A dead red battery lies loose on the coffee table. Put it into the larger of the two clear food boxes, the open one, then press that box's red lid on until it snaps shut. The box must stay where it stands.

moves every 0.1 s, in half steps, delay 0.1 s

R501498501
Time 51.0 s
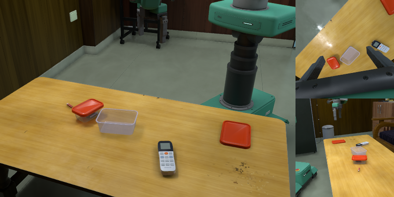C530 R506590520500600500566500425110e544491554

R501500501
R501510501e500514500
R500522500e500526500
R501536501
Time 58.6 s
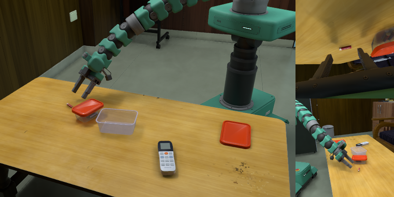C530 R425661540448568449570500429066e507581586

Re499496499
Re499496499
Re499496499
Re499496499
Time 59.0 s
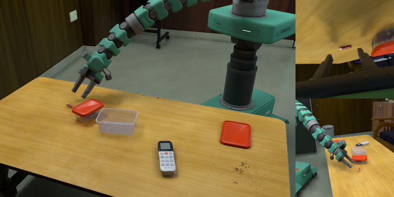C530 R425661540448568449570500429066e506580586

Re497496500
R501498501e496500502
Re497498500
hold
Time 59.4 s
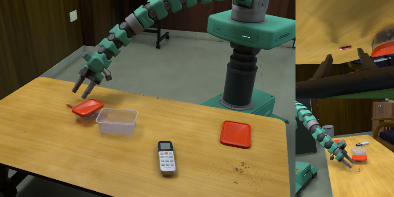C530 R425661540448568449570500429066e506580586

hold
Re497500503
Re497504503
hold
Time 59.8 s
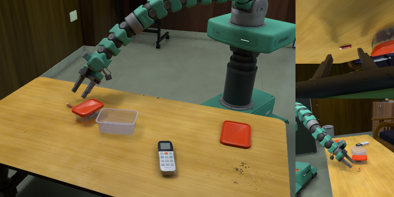C530 R425662540448568449570500429066e506580586

hold
hold
hold
hold
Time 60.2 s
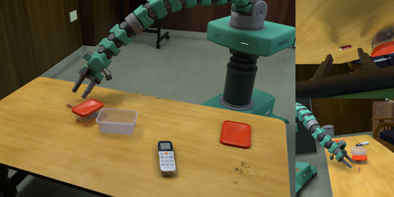C530 R425661540448568449570500429066e506580586

hold
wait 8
Re499502501
Re500502500
hold
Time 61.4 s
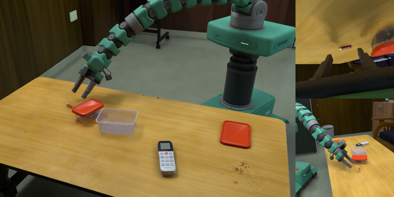C530 R425661540448568449570500429066e506580586

hold
R486506489497506503500
R472520474496510504500
R465524464495512506500
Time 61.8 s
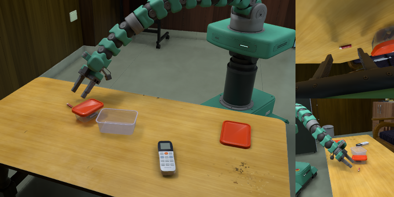C530 R423662538446567449569500427066e506584584

R465520464493512507500
R468524467493510507500
R471520473495508506500
R478520485
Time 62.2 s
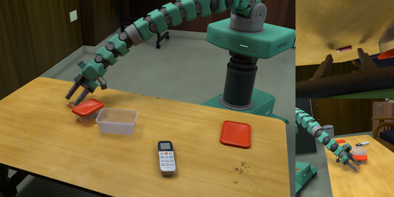C530 R416667531440563451563500423066e507599580

R488514492
R496506499499502501500
hold
hold
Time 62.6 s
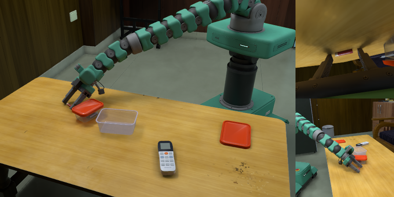C530 R414669529439563452562500421066e507606580

R500502500499500501472
hold
hold
hold
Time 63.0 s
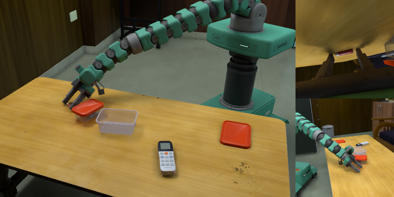C530 R414669529438562452562500421044e507606580

hold
hold
R503476503
R504450507
R509418508501500499500
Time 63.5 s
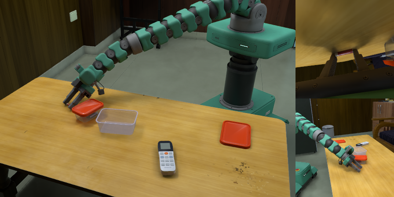C530 R414667529438561451562500421043e507599579

R517406505504498498500
R538406486508490494500
R560422469515484490500
R581450450519478485500
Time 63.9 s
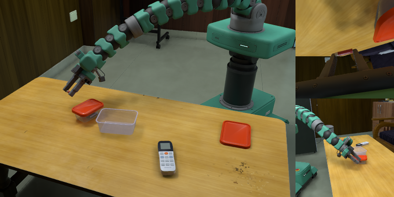C530 R419650528442565451565501424043e508574577

R592474438522474485500
R596494431524472484500
R597498432525472482500
R596498431524472484500
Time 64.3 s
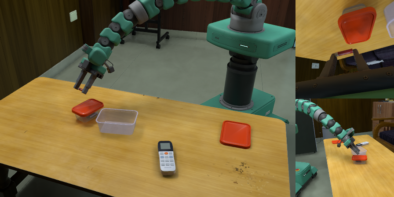C530 R438645515457577453578505438043e513563568

R596496431522472482500
R596494431522472482500
R593496434524474484500
R592496435522474485500
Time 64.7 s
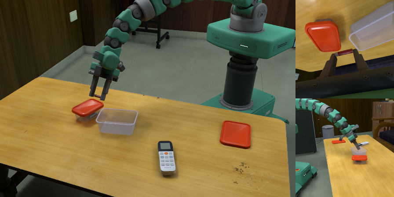C530 R457645501476588459589504455043e519560556

R583498441521476487500
R564496459517482488500
R547500470511486491500
R524496484
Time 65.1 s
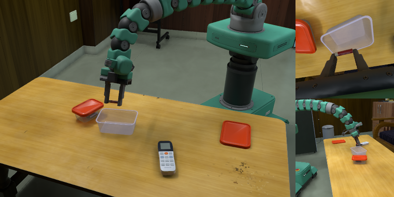C530 R472645490489594469595501469043e524562546

R510498495
hold
hold
R500514500
